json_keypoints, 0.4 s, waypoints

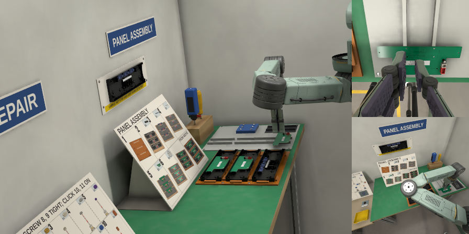R 517 -61 61, 1 0 -100, 13 -99 0, 13. Base. Camera -59 1842 694, 45 -85 -27, -89 -44 -13
{"arm": {"points": [515.9, -60.9, 181.0, 514.7, -44.4, 61.0, 518.9, -77.0, 61.0]}, "base": [0.0, 0.0, 0.000]}

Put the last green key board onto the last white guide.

{"arm": {"points": [501.1, -126.7, 180.9, 499.4, -110.2, 60.9, 503.7, -142.8, 60.9]}}
